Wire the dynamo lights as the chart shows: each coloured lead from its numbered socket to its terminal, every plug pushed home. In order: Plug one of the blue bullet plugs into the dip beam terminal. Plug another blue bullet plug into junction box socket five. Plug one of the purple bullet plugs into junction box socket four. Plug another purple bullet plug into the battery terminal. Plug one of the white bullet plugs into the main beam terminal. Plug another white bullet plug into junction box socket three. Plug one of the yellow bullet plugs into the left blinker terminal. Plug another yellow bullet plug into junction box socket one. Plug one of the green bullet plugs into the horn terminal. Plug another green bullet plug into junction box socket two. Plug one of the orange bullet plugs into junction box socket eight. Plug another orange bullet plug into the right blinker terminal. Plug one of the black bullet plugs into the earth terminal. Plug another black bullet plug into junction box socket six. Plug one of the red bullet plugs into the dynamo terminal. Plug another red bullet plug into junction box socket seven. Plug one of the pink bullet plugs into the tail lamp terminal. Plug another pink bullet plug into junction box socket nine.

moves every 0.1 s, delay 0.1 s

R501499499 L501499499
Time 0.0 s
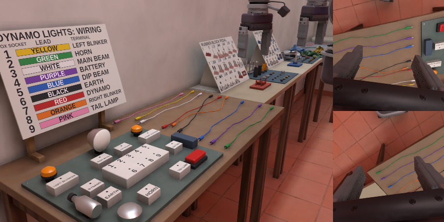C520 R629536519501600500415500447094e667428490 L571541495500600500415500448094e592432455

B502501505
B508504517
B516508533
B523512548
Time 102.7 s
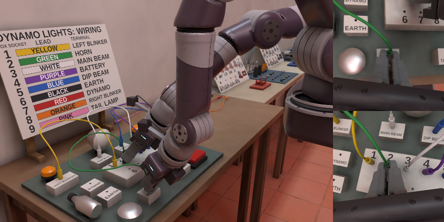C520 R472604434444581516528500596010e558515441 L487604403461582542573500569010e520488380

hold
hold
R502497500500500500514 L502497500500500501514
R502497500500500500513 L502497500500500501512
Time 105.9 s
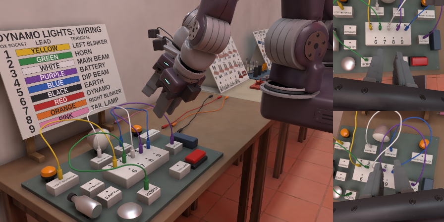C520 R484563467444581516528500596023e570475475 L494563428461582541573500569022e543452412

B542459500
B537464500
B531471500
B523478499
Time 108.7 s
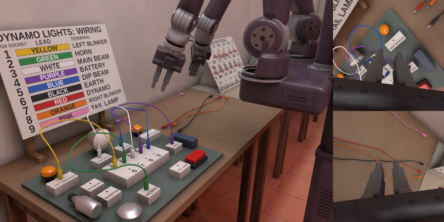C520 R531569555489584553496446584020e575462525 L493567491464593513593537493022e542454465

R538510545508494481500 L508508523482513504500
R538510545508494480500 L508508523481512504500
R538511544507493479500 L509510522480512505500
R537512543505493479500 L509511521480511505500
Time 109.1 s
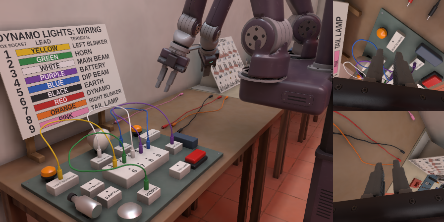C520 R549575577510578562468444576020e572466534 L496573502458590490585536461022e539457482

R537512542504493479500 L509511521479509505500
R537514541503493478500 L509512521478507504500
R537516541502492477500 L510514520477505504500
R535518541500491477500 L510516520477502504500
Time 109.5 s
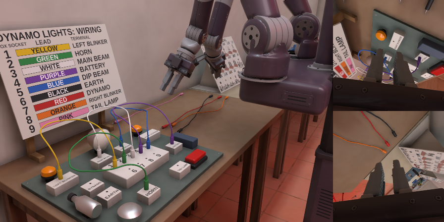C520 R562581592526571565446455571020e568474546 L500578510451581467579526444022e541469502

R533519540499490477500 L511518519477499504500
R531521537499487476500 L512521518477496502500
R528524534498485476500 L512524517479492500500
R522528530497486477500 L512531516484490499500
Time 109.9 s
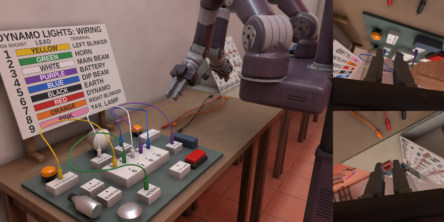C520 R575590609537563568422481560020e566486561 L505587519452563439582508444022e544492520

R516531526497487480500 L512537516488490498500
R507529517498491487500 L508536513494494498500
R500523507499495494500 L504531508
R498511501 L501517502502500500500
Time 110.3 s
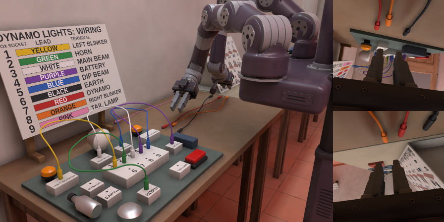C520 R579604617541558571413501549020e564501569 L509603525461556427588499452022e544516526

R499503499 L500505499
hold
hold
hold
